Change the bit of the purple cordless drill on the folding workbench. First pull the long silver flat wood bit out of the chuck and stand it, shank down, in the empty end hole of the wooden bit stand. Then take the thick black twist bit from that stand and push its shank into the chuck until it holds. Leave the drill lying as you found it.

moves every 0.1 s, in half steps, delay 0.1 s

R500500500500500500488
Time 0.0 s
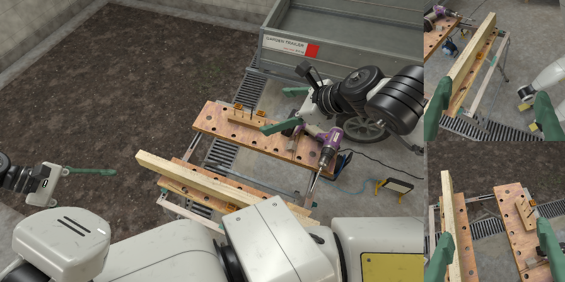C557 R537635361452574547554483583124e614599265 L421655309576565497481517403124e305631272

R505506504499500498500
R512514510495502496476
R526530520489504492500
R542548532485504488500
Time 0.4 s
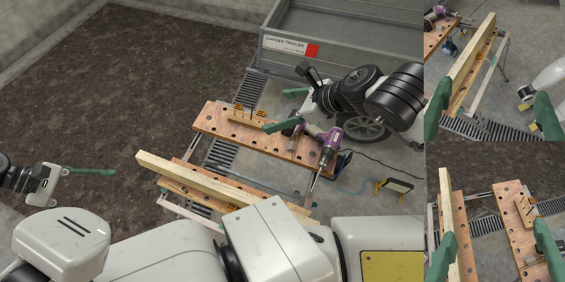C557 R540638363454577544554485583102e613598269 L421655308576565497481518403124e305631272

R550560539482506483500
R552564543481506481500
R551562541482508483500e489508578
R542548532485506485500e493522567
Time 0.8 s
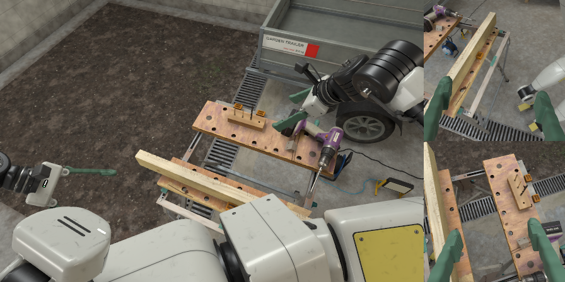C557 R551651372466588534556490582100e611597283 L421655309576565497481517403124e305631273

R532534522489504488500e494522553
R525526516493504490500e493518542
R522526516493504490500e494512535
R522528516493504490500e490502532
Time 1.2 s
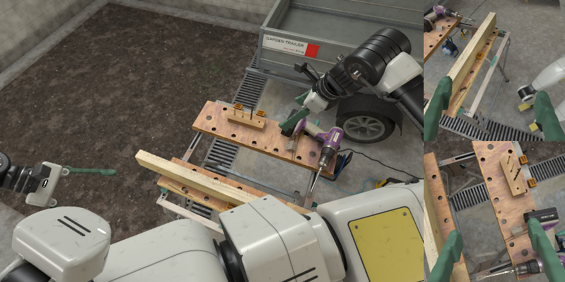C557 R557658376473592528557492581100e610601293 L421655308576565497481518403124e305631272

R523528517491504491500e490484523
R525526518493504490500e486466516
R525526518493504490500e482452514
R524528519493504490500e479448516
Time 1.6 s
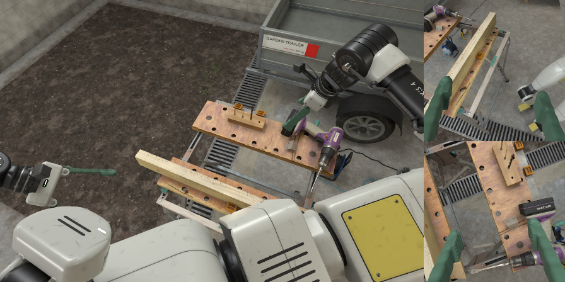C557 R561663380479595523559493580100e608598297 L421655309576565497481517403124e305631272

R525528521493504490500e475448520
R525528521492502493500e471448522
R527530522491504491500e467450527
R534536525492504489500e460454539
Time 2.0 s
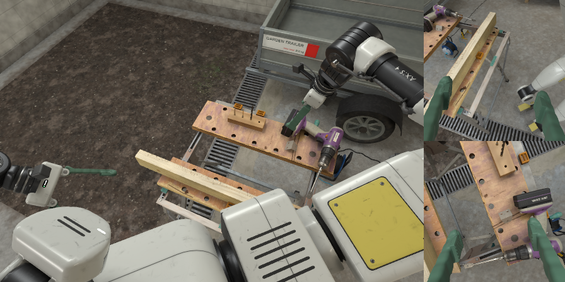C557 R567670385487598516561495579100e600583303 L421655309576565497481517403124e305631273

R537542528491506487500e455464551
R541546530488506486488e448470559
R545550533488506486500e441476568
R548552536488506486500e435482570
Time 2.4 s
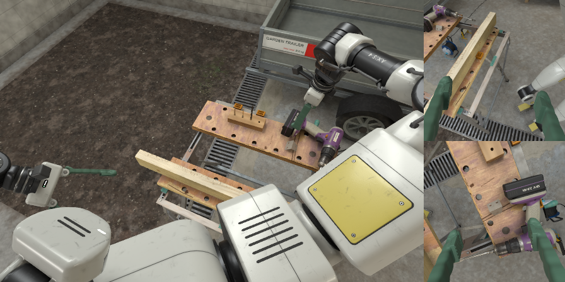C557 R576680391497600507563496577096e588576317 L421655309576565497481517403124e305631273

R549554537491506487479e435496573
R550556539491504487500e439516573
R554558542492504489500e447536571
R554560542493504488500e456552566
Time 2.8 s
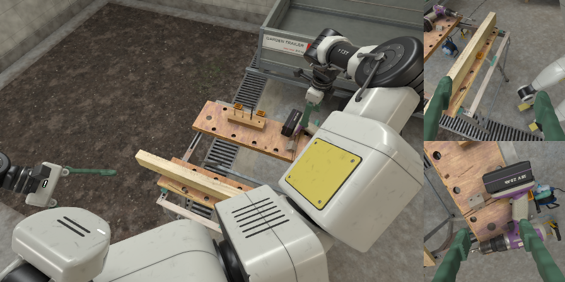C557 R587692400507600498566497575075e573579334 L421655308576565497481518403124e305631273

R555560539494504489500
R546552537496502493500
R535536527497502495500
R522520516
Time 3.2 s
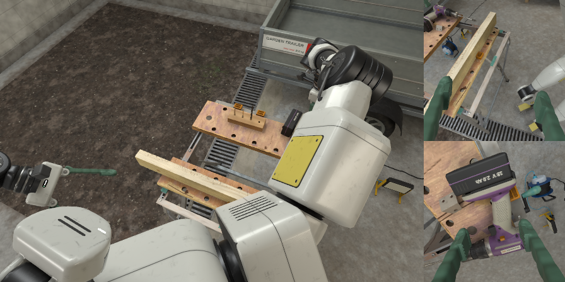C557 R596704408512599493567497574075e565592345 L421655309576565497482517403124e305631273

hold
hold
R500500500502500499500
hold
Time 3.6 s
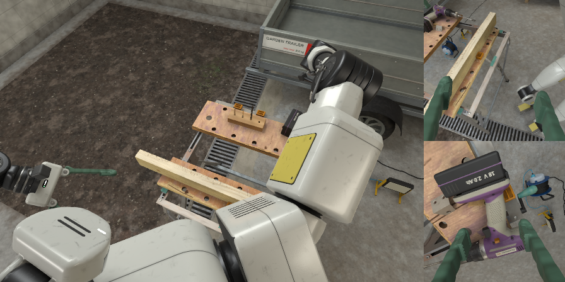C557 R597705408513599494567496574075e565594346 L421655308576565497481518403124e305631273

R500504500500500500497
R504510498
R507524496500502500494
R512544496502504499500
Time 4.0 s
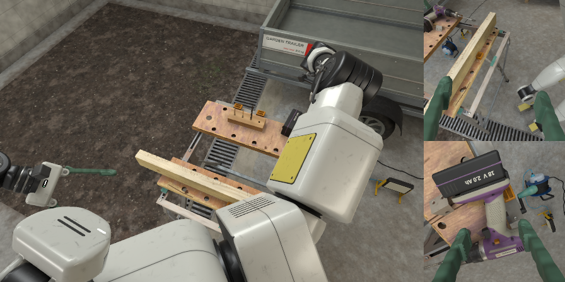C557 R598707408513599494567496574069e566595346 L421655308576565497481518403124e305631273

R513560495
R515568494500504500500
R515570494500504500500
R512564493
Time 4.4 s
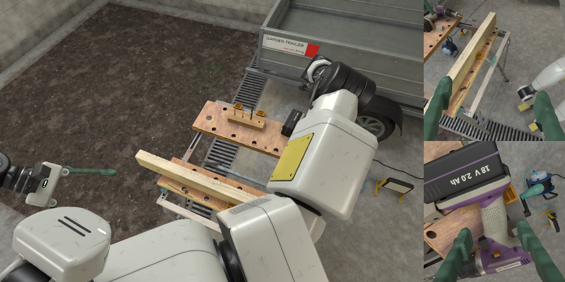C557 R601721407513599493569496572069e567605348 L421655309576565497482517403124e305631273

R511552494502502499500
R507540496
R505530497
R502520499
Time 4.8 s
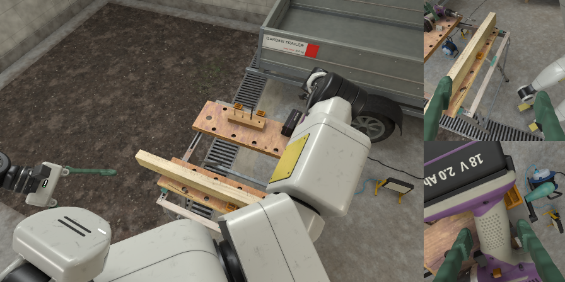C557 R603730406513599493570495571069e567611349 L421655309576565497481518403124e305631273

R500512500
R501504502
hold
R500500500
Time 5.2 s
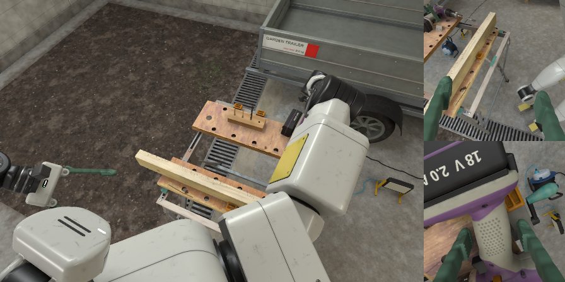C557 R603732406513599494570495571069e567613349 L421655309576565497481518403124e305631273

R500500500500500500460
R500500500500500500460
R500500500500500500460
R500500500500500500460
R500500500500500500460
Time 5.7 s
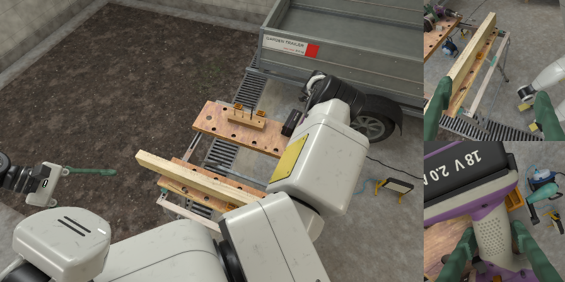C557 R603732406513599494570495571041e567613349 L421655309576565497481517403124e305631273

R501500502500500500460
hold
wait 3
R501494502
R501486502
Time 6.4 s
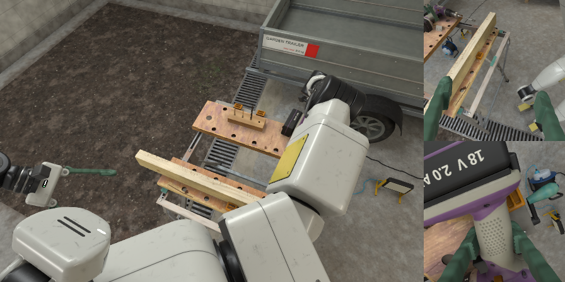C557 R603732406513599494570495571040e567613349 L421655309576565497481517403124e305631273

R501472502
R498456501
R496442497
R496430497
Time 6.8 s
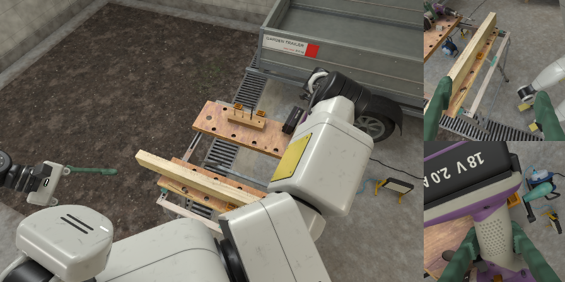C557 R603727406514599495570494571040e568608347 L421655309576565497481517403124e305631273

R497434499
R497446499
R497464499
R497472499
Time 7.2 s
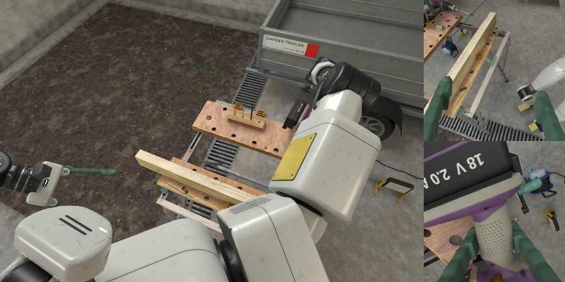C557 R603717406514599494570494571040e568601346 L421655309576565497481517403124e305631273

R497480499
hold
R496488497496500502500
hold
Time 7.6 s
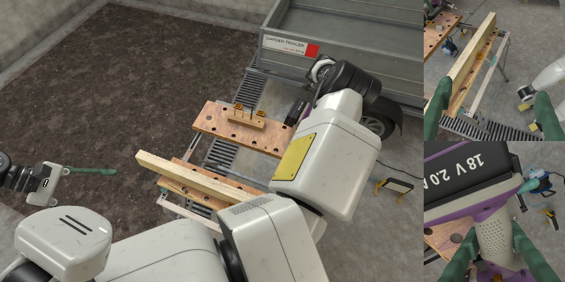C557 R603716406514599494570495571040e568600346 L421655309576565497481517403124e305631273

hold
hold
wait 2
R495486496
hold
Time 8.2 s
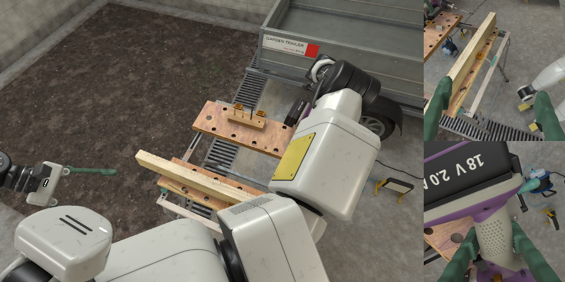C557 R603716406513599494570495571040e568601346 L421655309576565497481517403124e305631273

hold
R498488496496500502500
hold
R494486497498502501500 L500498500500498500496
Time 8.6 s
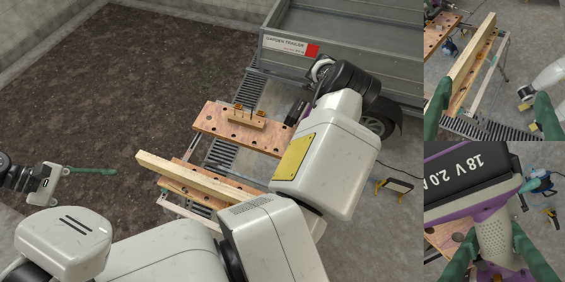C557 R603716406513599493570496571040e568600346 L421655309576565497481517403124e305631273

R486480494498506505500e511498492 L505496504497494499500
R469470489498514510500e516490487 L510492511497488499492
R453460484499524514500e514474484 L517486520495480498500
R438450481499532519500e522464473 L526482527492472497495
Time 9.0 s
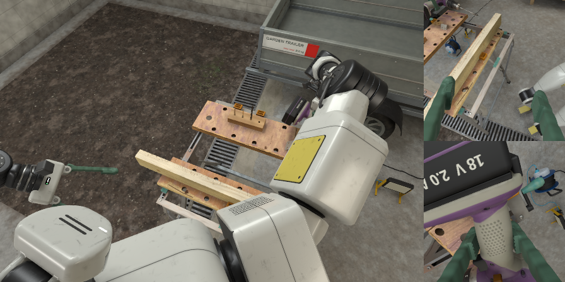C557 R597712404507600493578499563040e571598343 L424653312576565502490515402116e306630274

R425440478499538523500e530464466 L529480534490466498500
R417436476498542526500e538466457 L533476537489462497496
R416434474498542526500e545472452 L534476539489460497500
R416436474498542526500e551484446 L534476539489460497496
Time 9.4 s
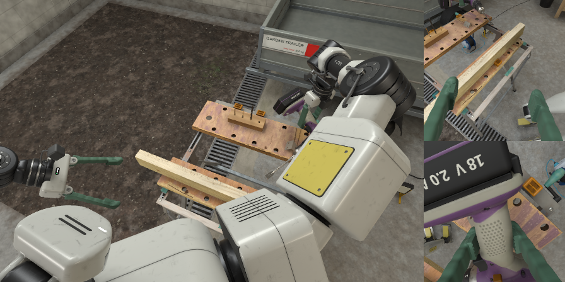C557 R581701400489599495593513535040e580591334 L431649320575564517518506402108e311628281

R415436477499542528500e555494442 L534476539490462498500
R415436477499542528500e558504438 L534478539488462499496
R415434477501542527500e560516434 L534476539489462497500
R417436476498540526500e554526440 L533478537489462497500
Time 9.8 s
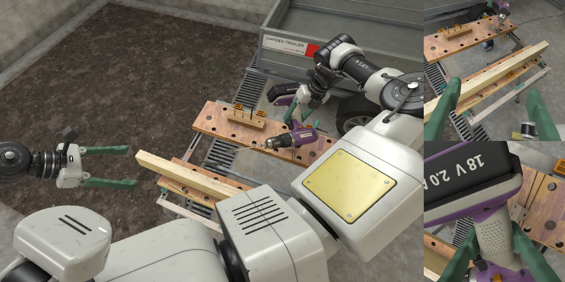C557 R563690395471596503596529502040e594593321 L439644330569565532545497411100e320621290

R417442476494538528500e543536453 L530480532492466497500e541440526
R421450479488534529500e531534468 L524484528495472498500e531436515
R423462479482530530500e518526483 L517490523495478498500
R425470478477528530500e511522492 L513496516495482496497
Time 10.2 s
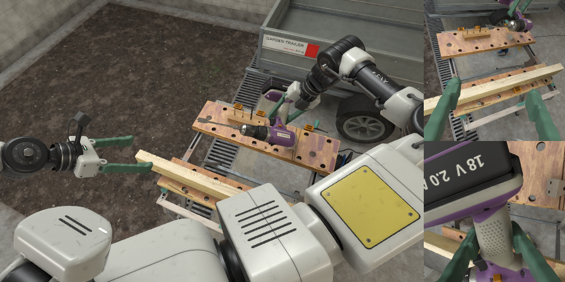C557 R547681390455589506585545472040e601600314 L444640336562567542563491423100e328609295

R428478479474526532500e509520495 L510498511498486496500
R428482479472524533500 L507500510500490496496
R430482478472524533500 L509500509500490496500
R430482478471524531500 L509502509498490496500
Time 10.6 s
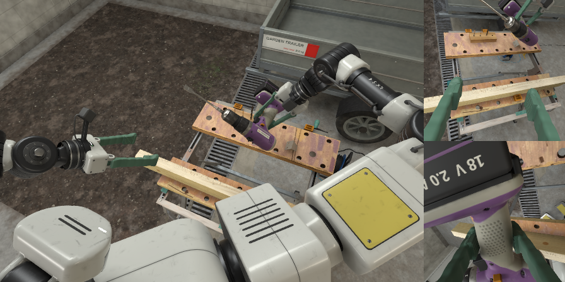C557 R532679385437578499565552444040e602605313 L447641339560565546569487429096e331609297

R431480480472524533500 L509500509499490498500
R431482480472524533500 L509500509498490496500
R432482479474526532500 L509500509498490496500e509486504
R431482480474526532500 L508500507499490498497e511480503
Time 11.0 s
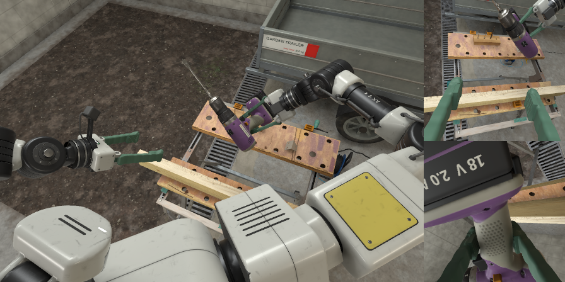C557 R517678381421561497539547421040e604613311 L449641342558565549574484434096e334607299

R432482482475524534500 L508498507501490497500e512486505
R433480481477524533500 L509500509500490496500
R433478481476526531500 L509500509498492496500
R431482480474526532500 L509502509498490496500
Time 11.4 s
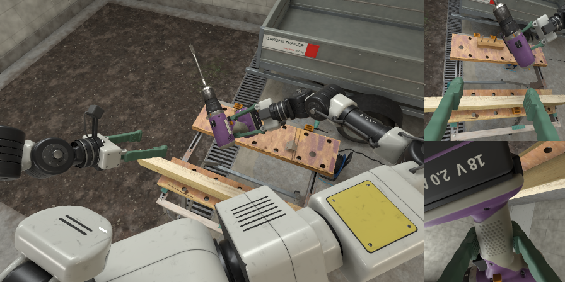C557 R502676377409542503512533406040e607622305 L451641344555564553578482440093e337605300

R432482482476526531500 L509500509500490496500
R433482481476526531500 L509500509498490496500
R433480481476526531500 L507500510498490496500e514482504
R434480483475526529500 L509500509499490498497e513478502
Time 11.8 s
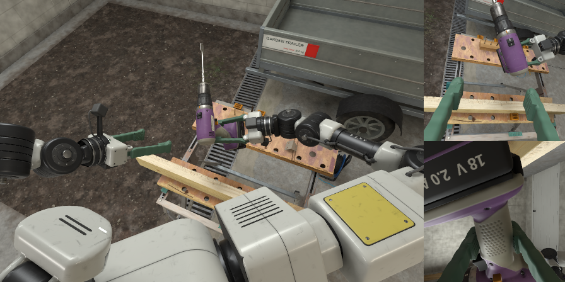C557 R488675374404523516487510401040e607623305 L453642346553564556582479446093e341603301

R436480482476524528500 L510500511500490496500e517490507
R441484482477522526500 L516504517500488496500e526494511
R450484486482518521500 L528504531499484494500
R465484489488512515500 L539506540498482492500
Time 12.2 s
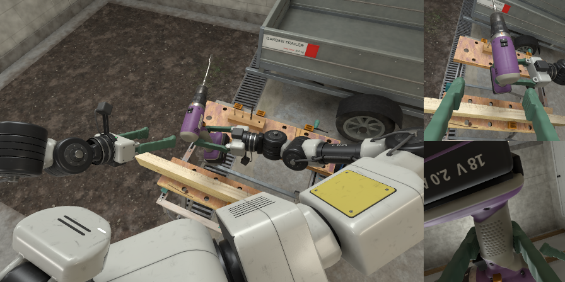C557 R476673371405509530469486406040e601618317 L457642351550562560586476454090e347601304

R480488492496506509500 L546510548497480490500
R489488497500504504500 L544508545500480491500
L533506532501486493500
L519502519501492497500
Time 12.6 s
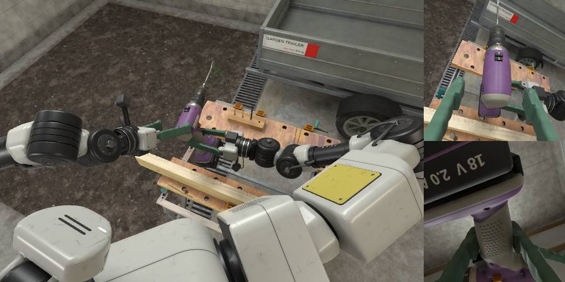C557 R473672370406505533466481408040e598618321 L466644361545560566589470466090e358603308

L506500506502496499500
hold
L499500498
hold
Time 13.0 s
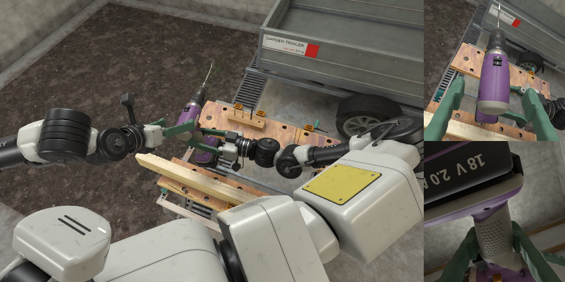C557 R473672370406505533466481408040e599618320 L467644362544560567590470468090e360603308

L502500499500500500495
L504504503
L507510510498500501491
L513518520498498501500
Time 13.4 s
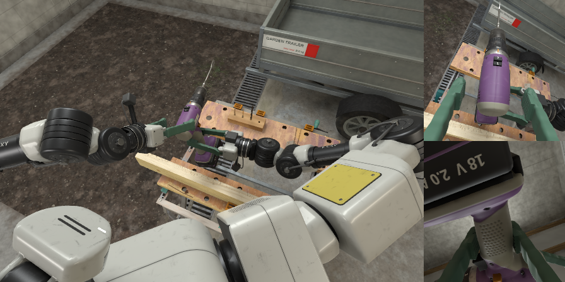C557 R473672370406505533466481408040e599618321 L468646363544560566590470468081e361604309

L520524525496498502495
L524528533497496504500
L524530533
L520528530498498501500
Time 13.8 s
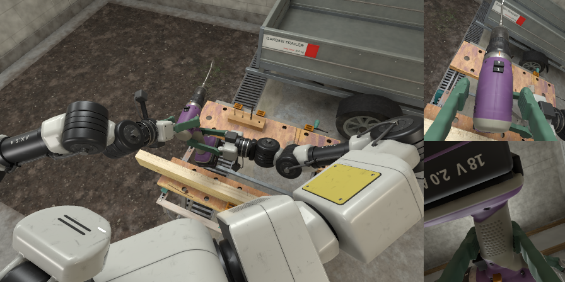C557 R473672370406505533466481408040e598618321 L472652370541563566591471471076e368607310

L515520524498498501500
L510514515498498501500
L508508507
hold
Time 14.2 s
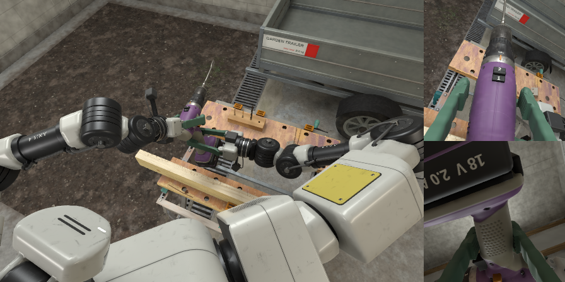C557 R473672370406505533466481408040e599618321 L475656374540564565592471472076e372608311

L499498498
L498498496500500500460
L499498498500500500460
L499498498500500500460
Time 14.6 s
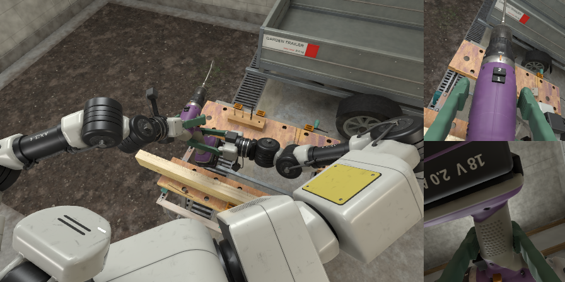C557 R473672370406505533466481408040e599618321 L475656375540564565592471472075e372608311

L499498498500500500460
L499498498502500499460
L499498498502500499490
L499498498500500500490
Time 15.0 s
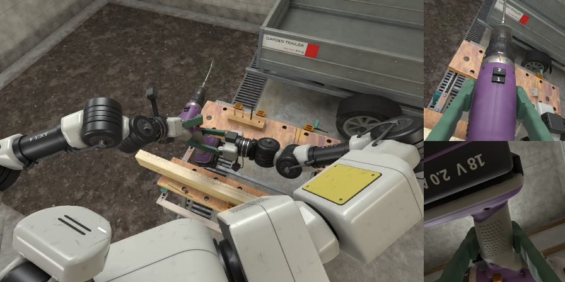C557 R473672370406505533466481408040e599618321 L475656375540564566592471472054e371609311

L501498497500500500490
hold
hold
L499498498
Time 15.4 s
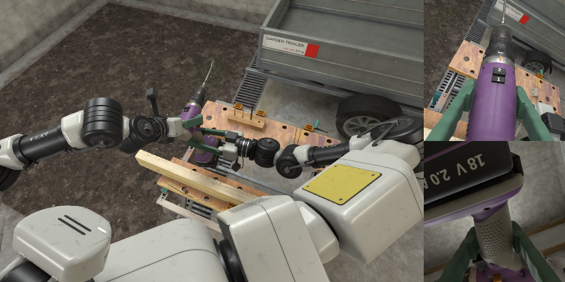C557 R473672370406505533466481408040e599618321 L475656375540564566592471472054e372609311

hold
hold
R499494498504500498500
R499494498505500497500
L500498496
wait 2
R499498498504500498526
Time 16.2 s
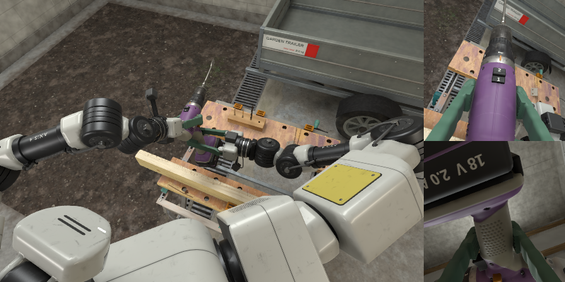C557 R473672370406505533466482408040e599618320 L475656374540564566591471472054e371609311

hold
L499496498
R501504497500500496500
hold
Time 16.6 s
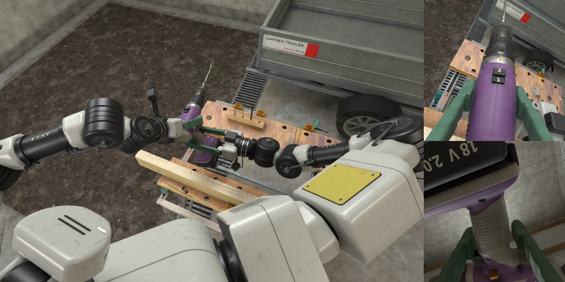C557 R472671370406505533467483407066e599618320 L475657375539565565592472472054e372609311

hold
R503504496499500498504
R509504495
R519502492500500500505
